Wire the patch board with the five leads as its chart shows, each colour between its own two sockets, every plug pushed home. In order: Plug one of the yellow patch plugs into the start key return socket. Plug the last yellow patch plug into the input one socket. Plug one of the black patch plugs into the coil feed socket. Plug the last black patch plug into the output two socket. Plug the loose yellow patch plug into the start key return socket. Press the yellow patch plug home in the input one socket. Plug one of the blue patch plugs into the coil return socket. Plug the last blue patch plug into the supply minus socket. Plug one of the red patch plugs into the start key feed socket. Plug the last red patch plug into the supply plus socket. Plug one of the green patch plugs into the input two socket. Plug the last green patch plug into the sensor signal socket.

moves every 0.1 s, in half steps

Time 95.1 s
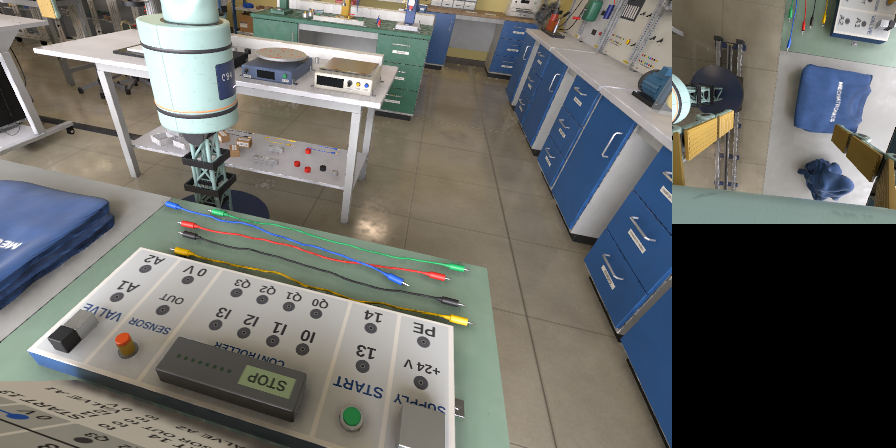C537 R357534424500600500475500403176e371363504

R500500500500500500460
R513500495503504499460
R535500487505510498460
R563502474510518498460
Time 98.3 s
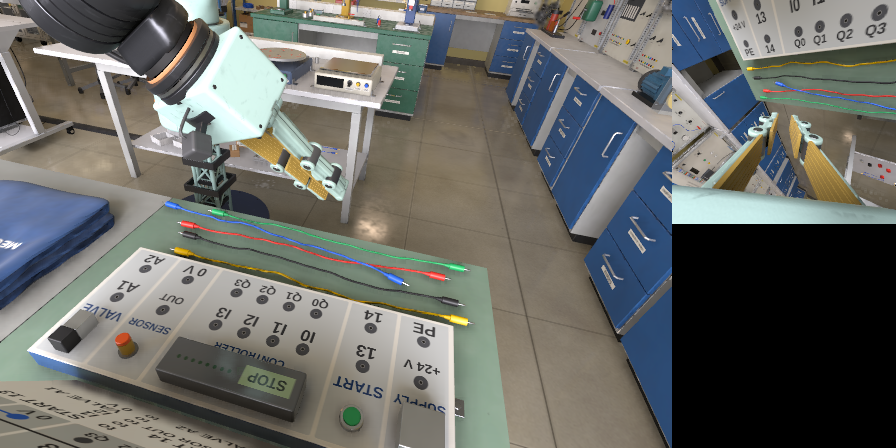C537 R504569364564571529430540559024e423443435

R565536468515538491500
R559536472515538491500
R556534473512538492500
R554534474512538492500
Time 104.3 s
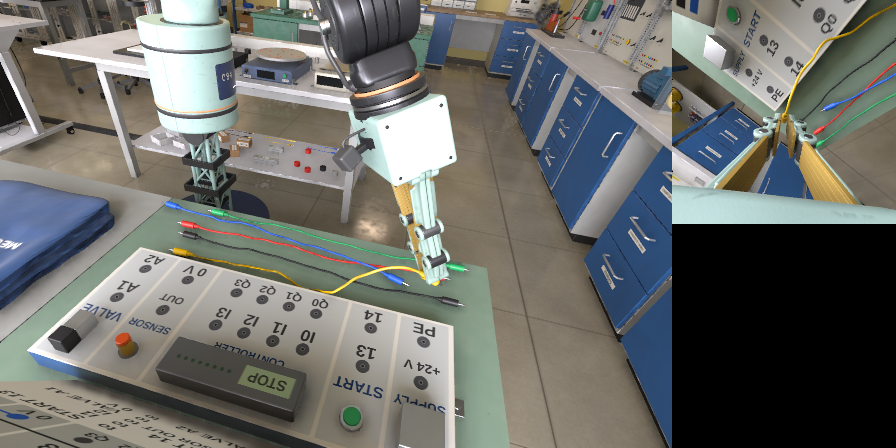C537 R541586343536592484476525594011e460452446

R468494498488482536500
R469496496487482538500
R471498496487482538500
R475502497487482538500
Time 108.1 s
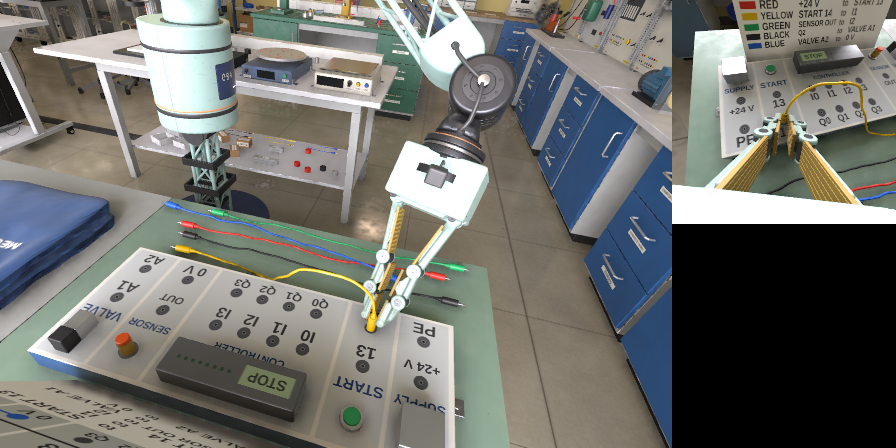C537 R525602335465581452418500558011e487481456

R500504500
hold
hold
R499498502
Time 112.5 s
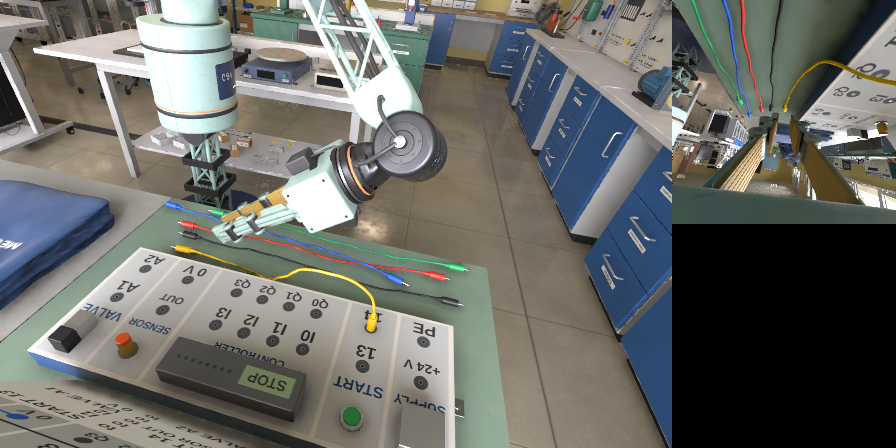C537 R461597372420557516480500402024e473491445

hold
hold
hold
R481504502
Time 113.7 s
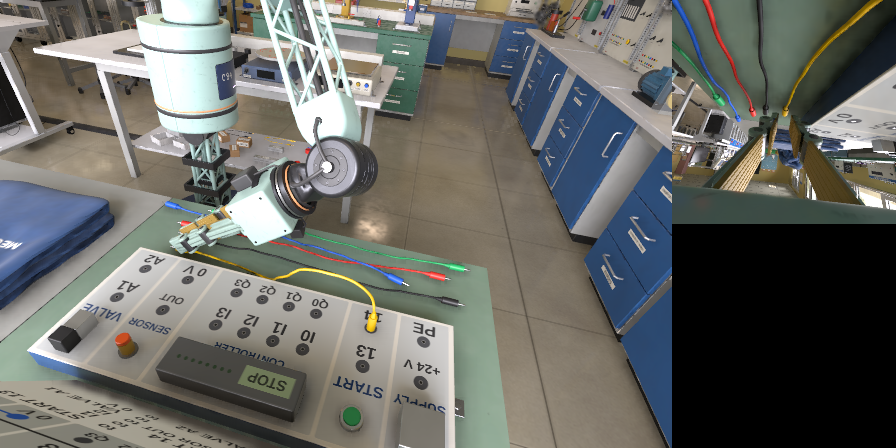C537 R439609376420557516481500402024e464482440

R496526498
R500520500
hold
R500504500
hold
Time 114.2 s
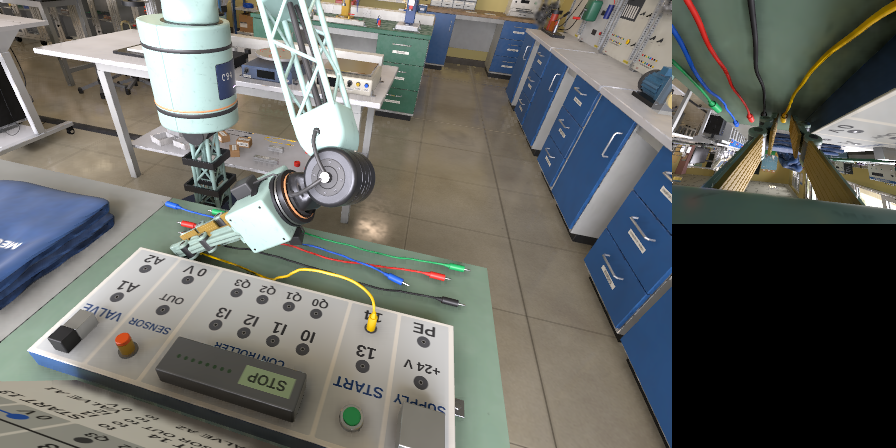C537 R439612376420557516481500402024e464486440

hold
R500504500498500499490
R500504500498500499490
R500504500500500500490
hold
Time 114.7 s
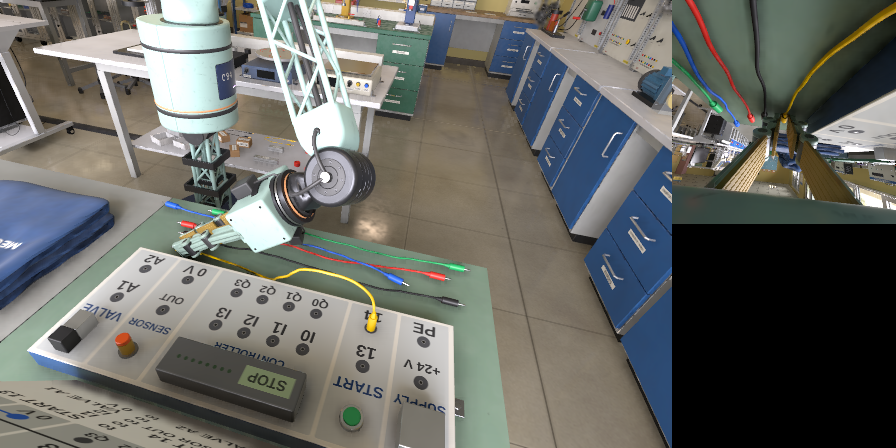C537 R439612376420557516481500402014e464486440

R499504497498500499493
R498502499498498499493
R498502499500498500493
R500502500500500500494
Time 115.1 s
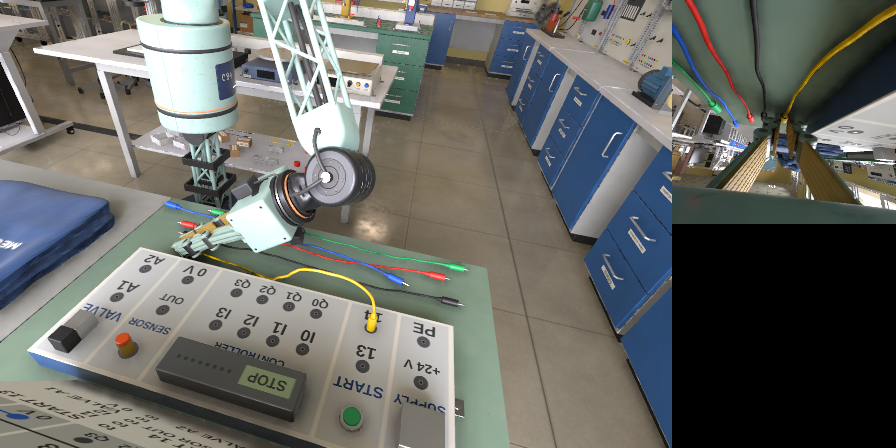C537 R439612376419557515481500402012e464486440

R500502500498500499494
R500502500498500499494
R500494500
R501480498
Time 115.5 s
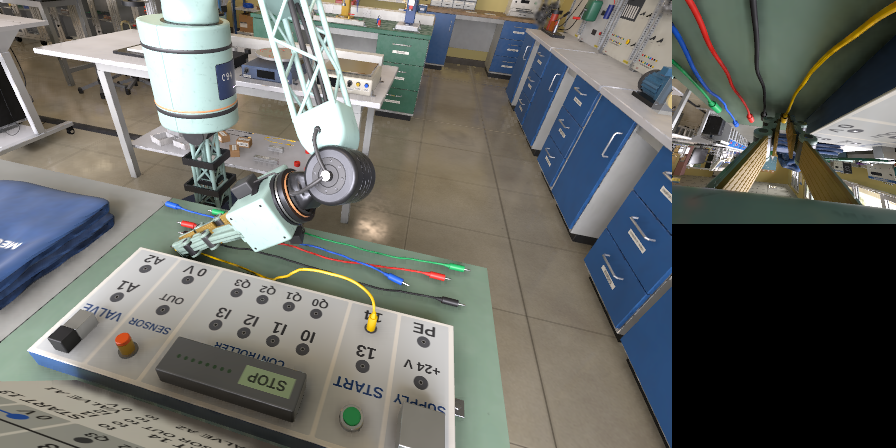C537 R439612376419557515481499402012e464485440

R506458496496504498500
R514444493490510493500
R520440490484516491500
R522448486479522488500
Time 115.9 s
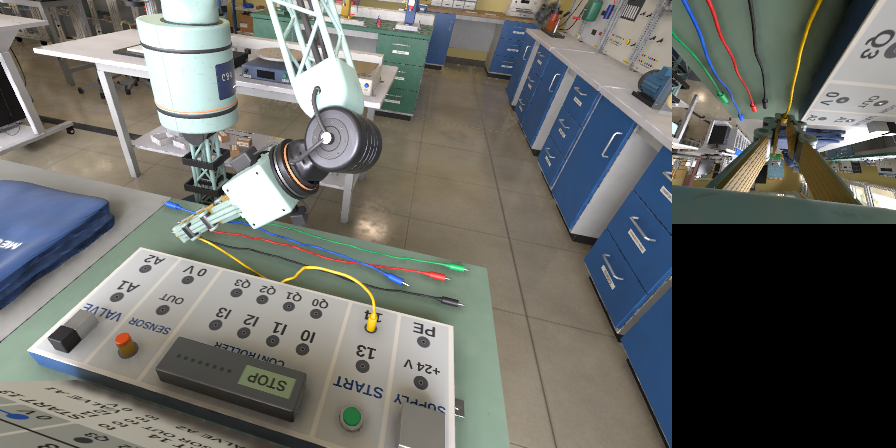C537 R442600374424563515473491404012e463474441

R525456483475524486500
R530464483476524485500
R536466479474522484500
R540472476474522486500
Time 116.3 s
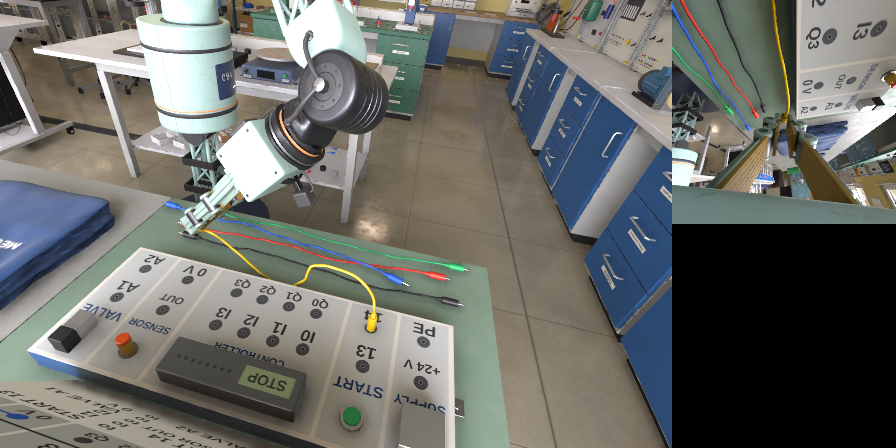C537 R449592370433573515455477414012e460464442

R541474477474524486500
R542478475474522486500
R544480472474522484500
R547484471474522484500
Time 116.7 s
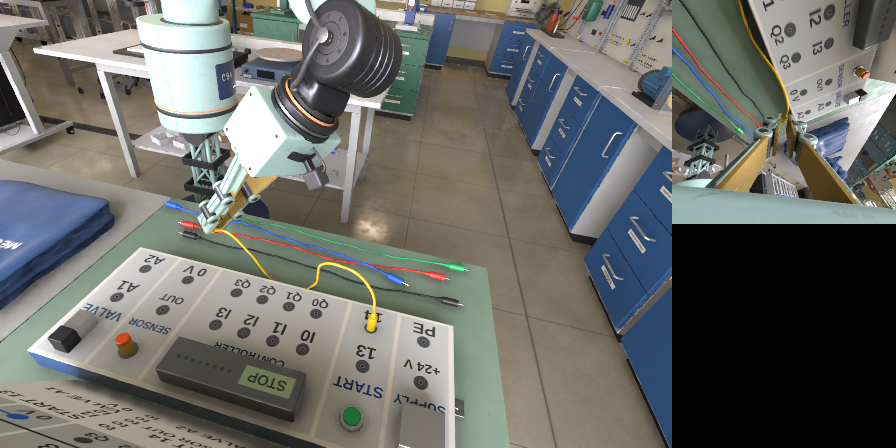C537 R457588365442581511441468426012e459458444

R545490470474522484500
R545492470472522485500
R543492469472522485500
R545494470473522483500
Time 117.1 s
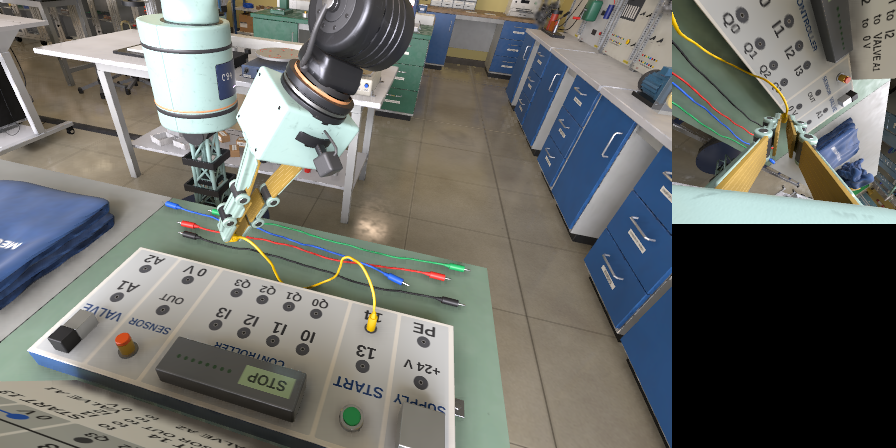C537 R468586358453588503424461448012e459454445

R543498469473522483500
R541498468472520485500
R539500467472520485500
R537500468472522485500
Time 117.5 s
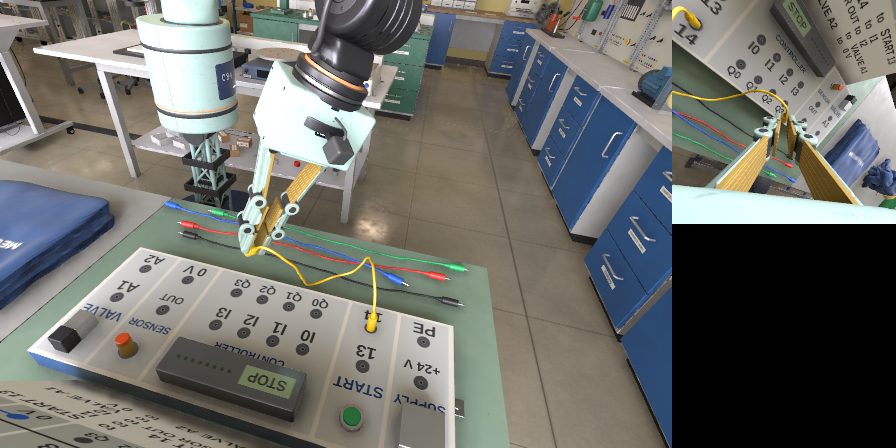C537 R476585352461592494414461467012e459450447

R532502469472522485500
R529504470472520485500
R527506471470520484500
R526508472470522484500
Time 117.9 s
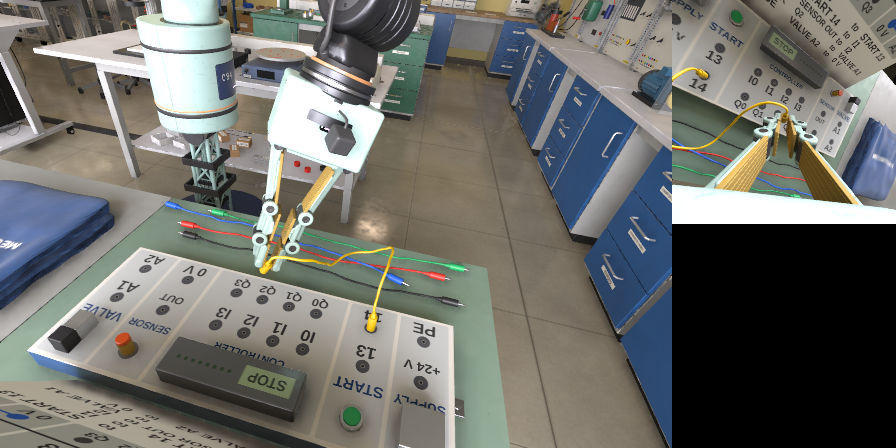C537 R484587344469593480406467493012e460447449

R523506473472522485500
R519506473472520485500
R515508476472520485500
R513508477472520485500
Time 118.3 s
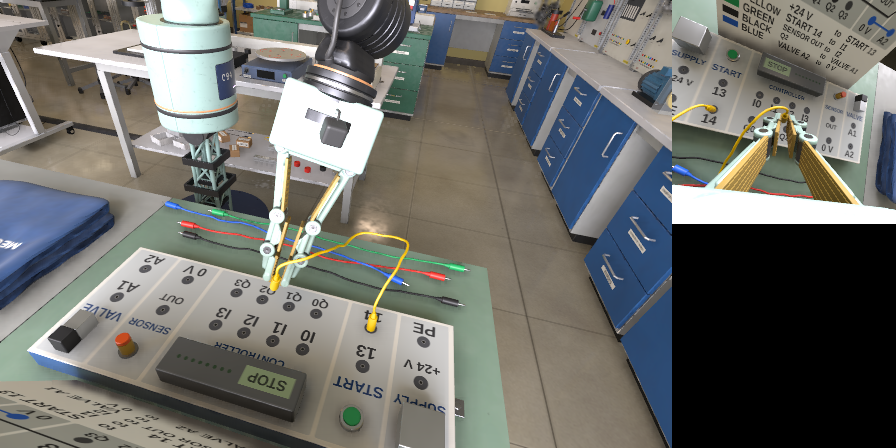C537 R488588338474590466404478515012e461444451

R510510478474522486500
R507510479474522486500
R506510483471522487500
R503510484471522487500
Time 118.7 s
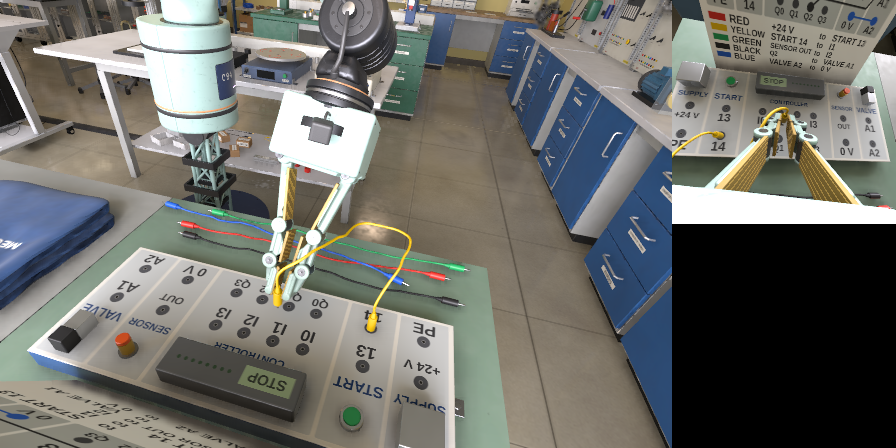C537 R489590334476585453407493535012e462443452

R499512478476518489500
R492516465487510494500
R491518467
R495520482
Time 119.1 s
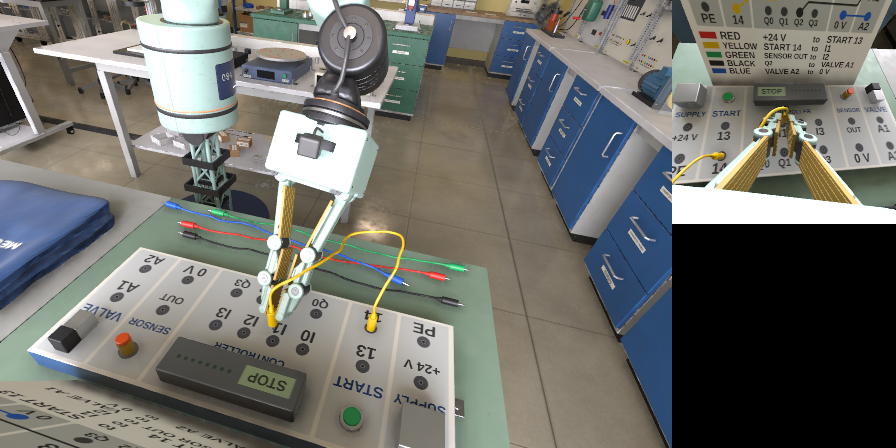C537 R488593328476582448409500542012e462447450

R499514497
R501510503
R502506501
R500504500
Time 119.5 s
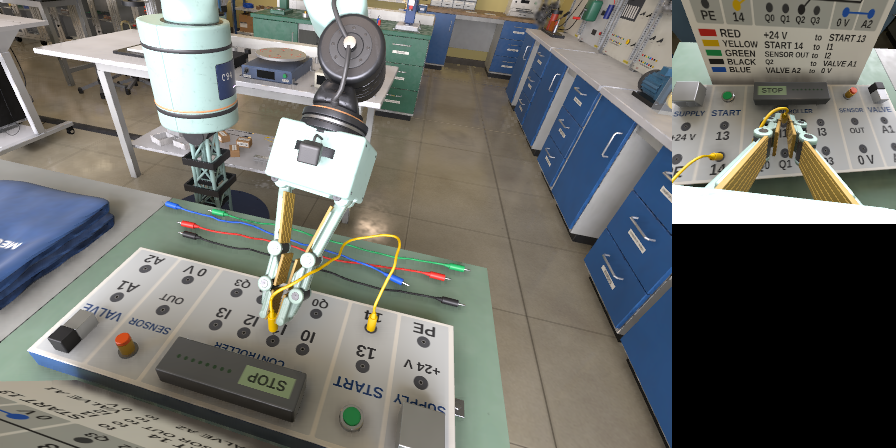C537 R488595328476582447409500541012e463449449

R500502500500500500500
hold
hold
hold
hold
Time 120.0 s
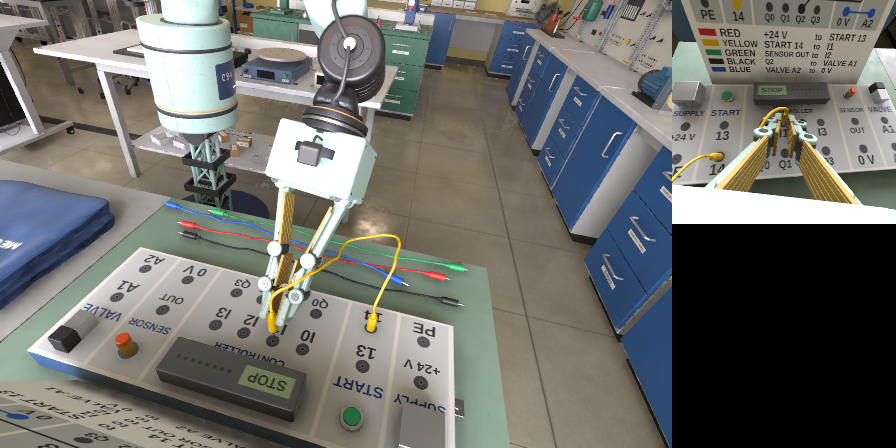C537 R488595328476582447409500541012e463449449

R498510499
R498518499499500502500
R498520499
R500514500
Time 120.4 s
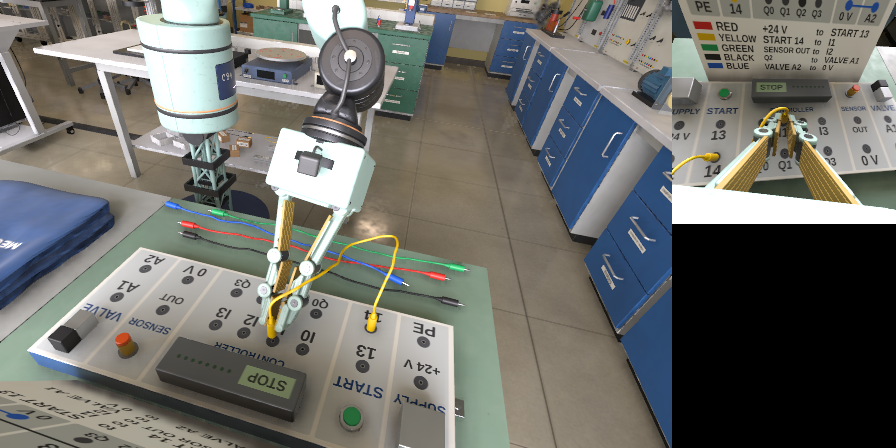C537 R488599328476581447409500541012e463451449

R500518500
R501526498
R500528500
R500526500
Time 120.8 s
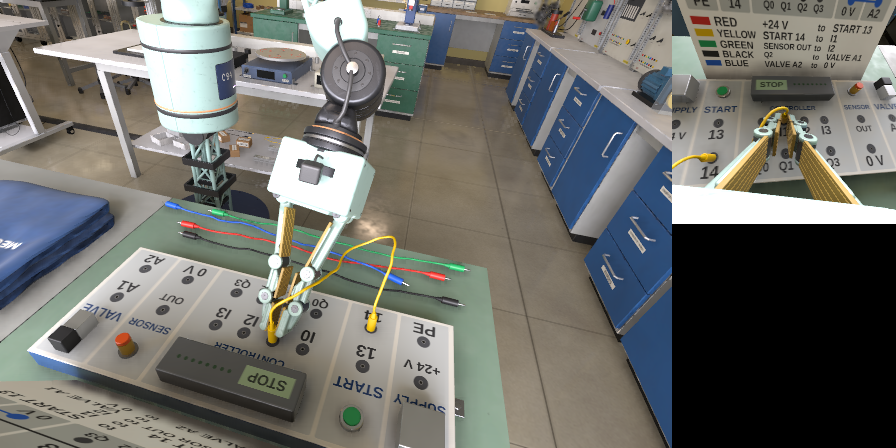C537 R488601328475580446409500541012e464454448

R500524500
R498518499
hold
hold
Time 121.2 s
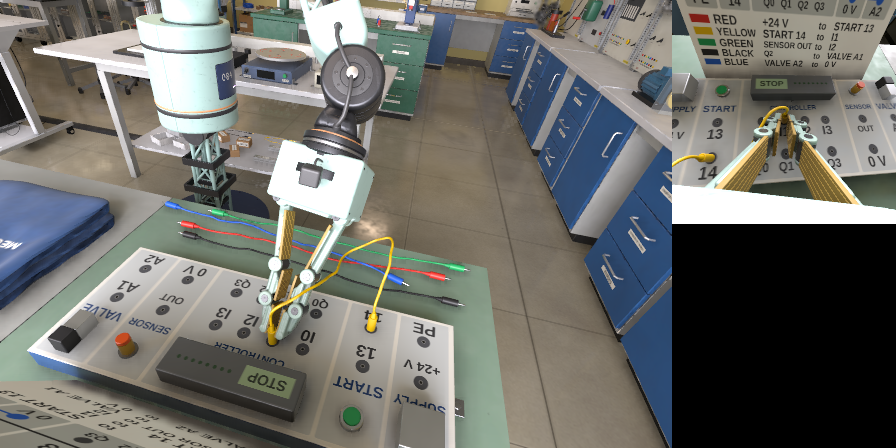C537 R488602328475580446409500541012e464455448

R499510502
R500506500503500497512
R500504500
R500504500503500499500
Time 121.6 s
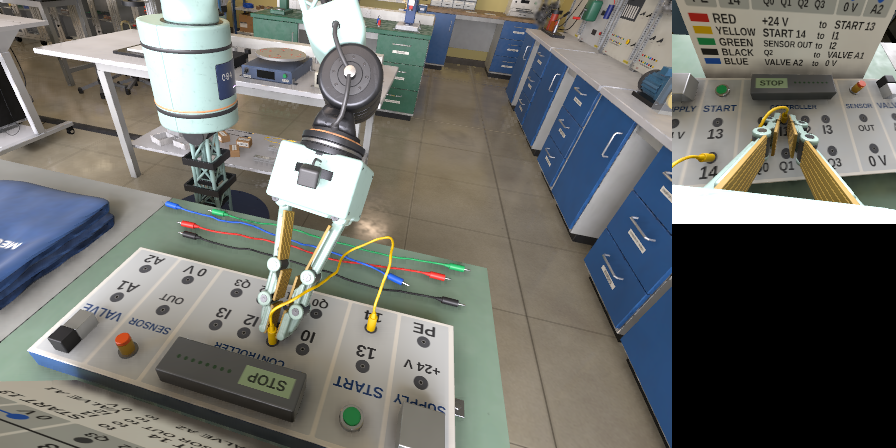C537 R488603328476581447409500541021e464454448

hold
R499498502
R503482508
R508462517
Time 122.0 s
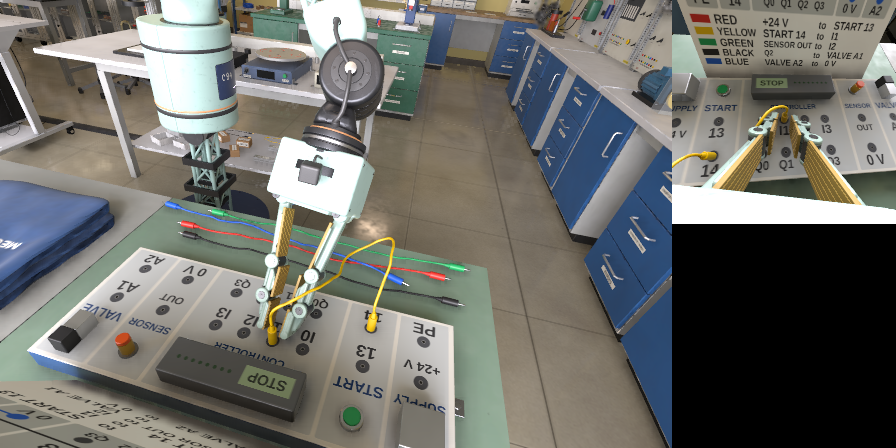C537 R488600329476581447409500541024e464453448

R513434530507494503500
R514418537516488508500
R512418541524484511500
R509430537527480513500
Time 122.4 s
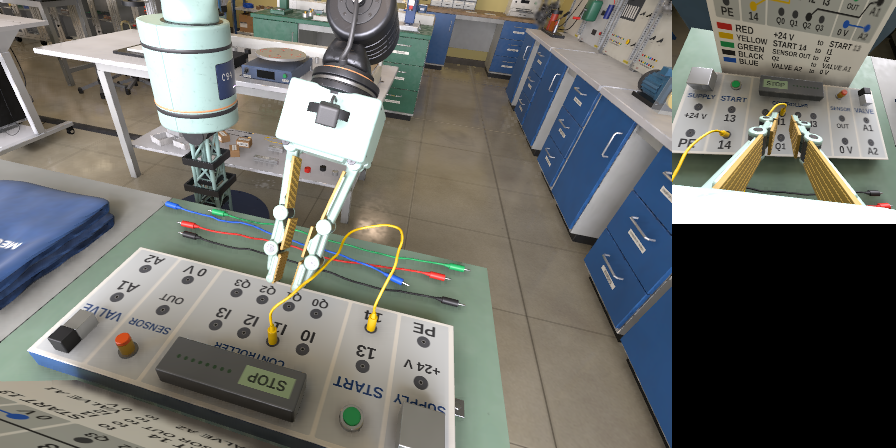C537 R491584337477585453405491531024e463439454

R508440535531478514500
R506444536531478514500
R503452537532478512500
R497460536531480514500
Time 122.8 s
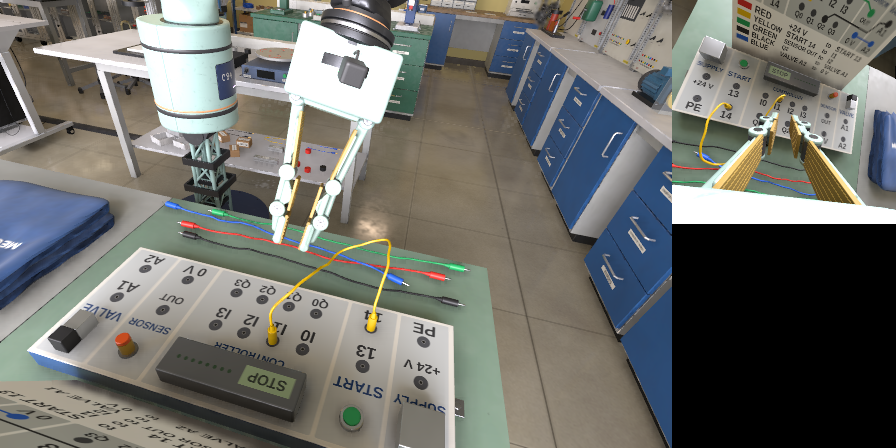C537 R492573345475591467403477511024e461432457

R493464534531480514500
R492472536531478514500
R487480534531478514500
R484486534531478514500
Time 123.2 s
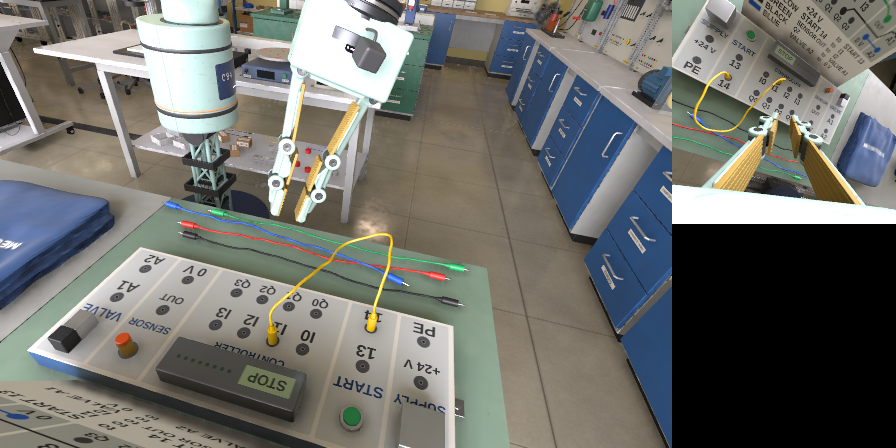C537 R490567351470593480406468491024e461432457

R480494535531478514500
R477498536530478516500
R475506535530480516500
R473512534530480516500
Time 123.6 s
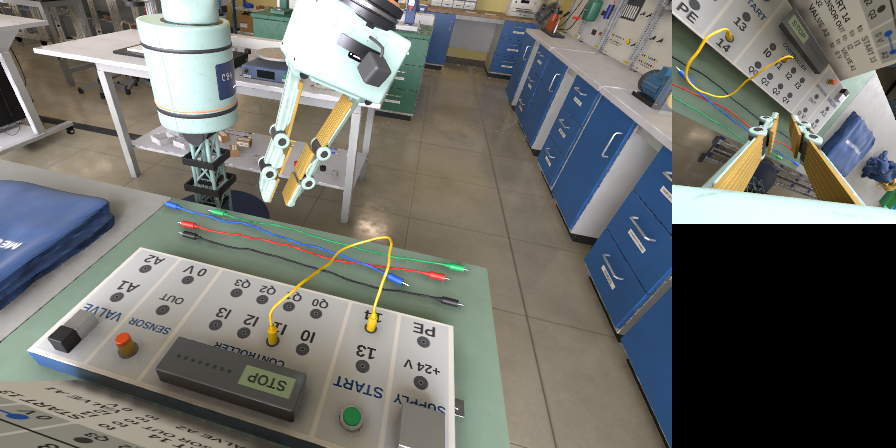C537 R485567360462592495414463466024e462436455

R469516534530478516500
R467516533530478516500
R467522533531478514500
R465526532529478513500
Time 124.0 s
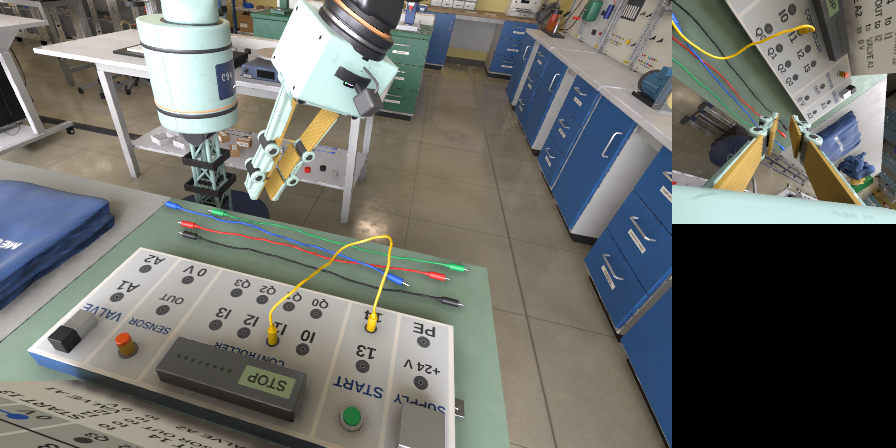C537 R478571367453588507425465444024e463443452

R465528532528478515500
R466530531529478518500
R468534527529478518500
R468534527528478515500
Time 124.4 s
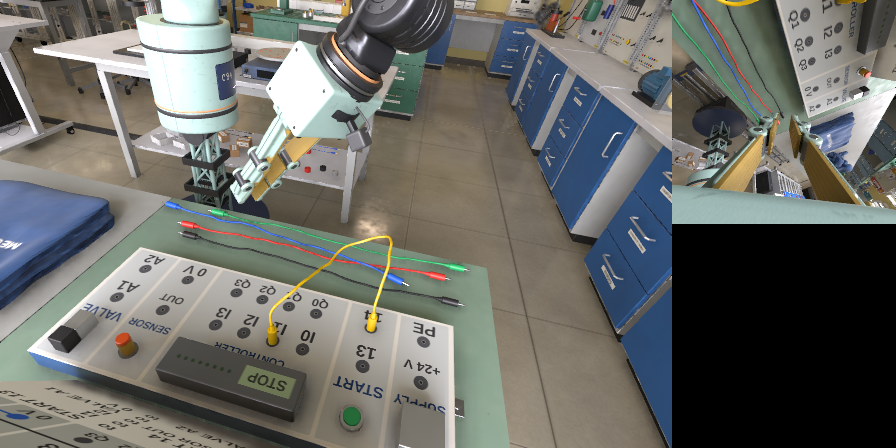C537 R471577373442580515440471425024e465452449

R469536525528478515500
R469538523528478515500
R473540521528478515500
R476538520528478515500
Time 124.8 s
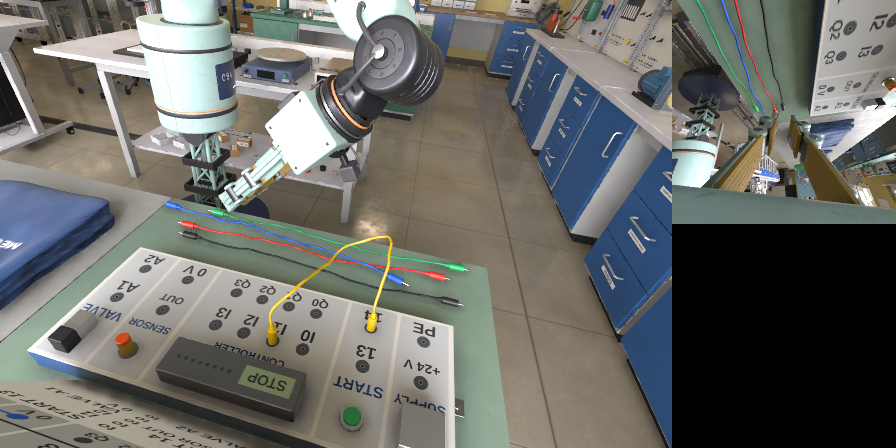C537 R464585378432571520456484412024e468463447

R482540516526478516500
R484540515526478516500
R489536510523480513500
R493532506516486509500
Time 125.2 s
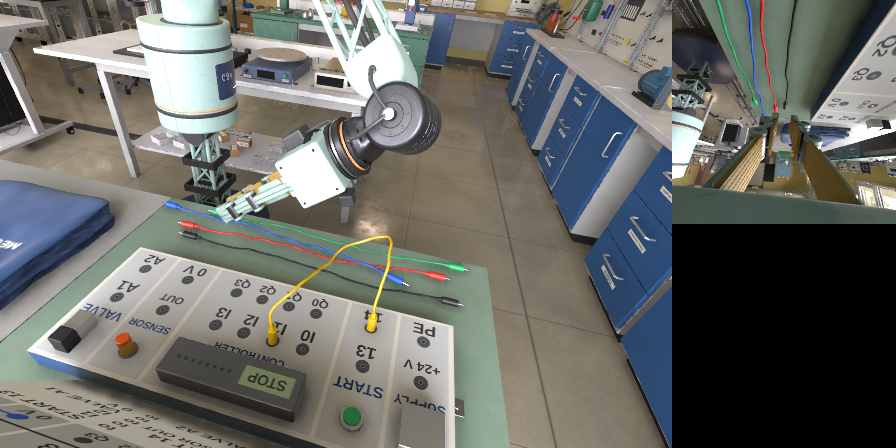C537 R461593380423560521471497404024e472477446

R495524502510490507500
R497522501505494504500
R498514499
R500506500
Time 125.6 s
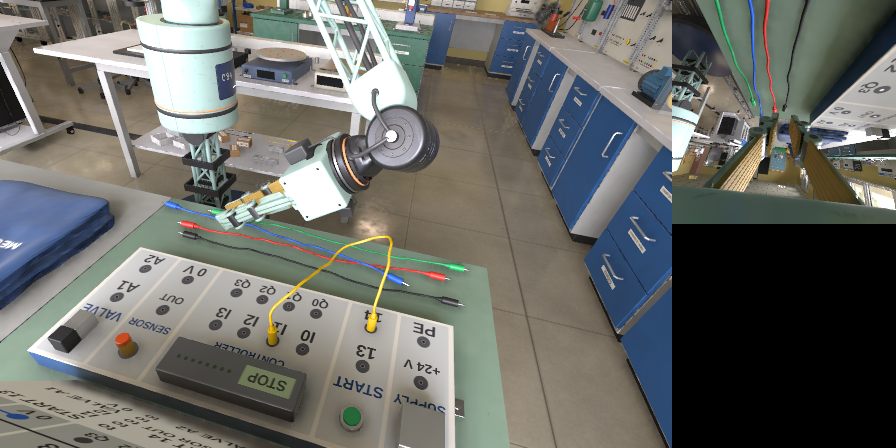C537 R461597381421557521474499403024e473483446

R500504500500500500500
hold
hold
hold
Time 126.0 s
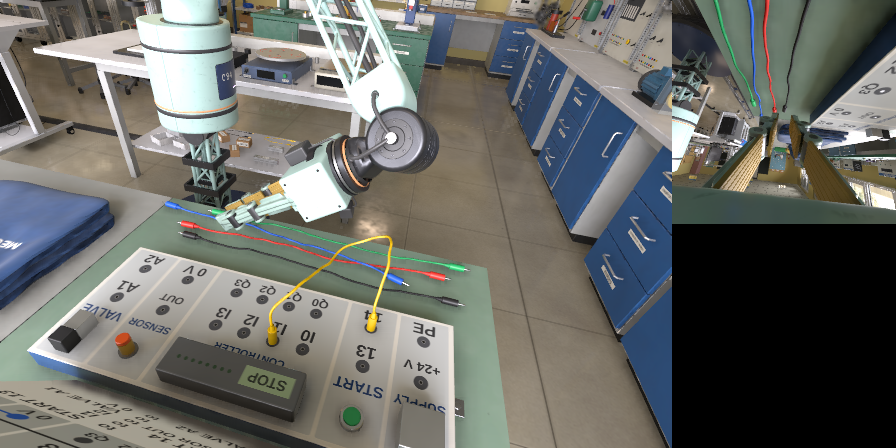C537 R461597381421557521474499403024e474484446

R482504505
R460510510
R441516513
R434522514501502498500
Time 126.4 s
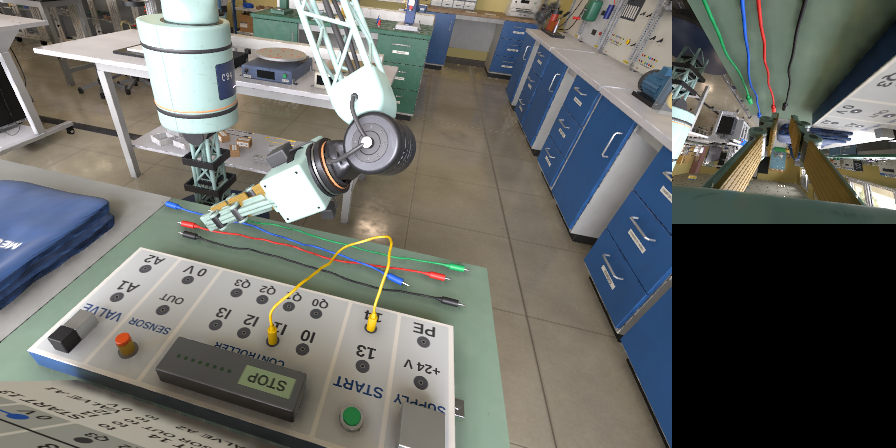C537 R453599382420557520475499403024e470480445

R433528517
R437534517501502498500
R456534510
R475534506501502498500
